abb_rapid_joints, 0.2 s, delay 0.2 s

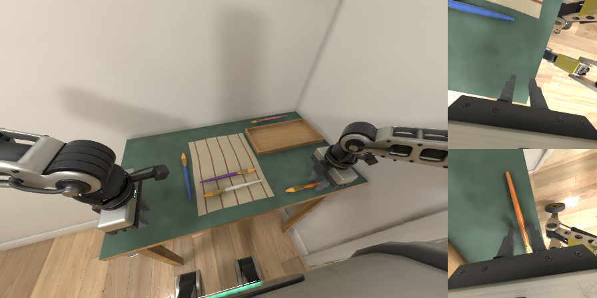R joints 64 88 -90 123 -106 68 -52, 299 -374 20, 0 0 -100, -100 1 0, 28. L joints 111 42 -127 138 -96 64 6, 280 153 87, 0 0 -100, -100 -6 0, 28. Torso joints 400. Base. Head -12 48. Camera 117 -16 471, 65 -14 -74, -21 -98 0
T_ROB_R: MoveAbsJ [63.8,88.3,-90.4,122.5,-105.7,68.2,-52.2], vmax, fine, tool0;
T_ROB_R: g_MoveTo 28.5;
T_ROB_L: MoveAbsJ [111.1,42.1,-127.0,138.1,-96.2,63.7,6.0], vmax, fine, tool0;
T_ROB_L: g_MoveTo 27.6;
Set_torso [399.6];
Set_base [0.0,0.0,0.0];
Set_head [-12.0,48.1];

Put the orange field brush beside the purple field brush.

T_ROB_R: MoveAbsJ [63.2,87.7,-90.8,121.9,-106.3,67.5,-52.2], vmax, fine, tool0;
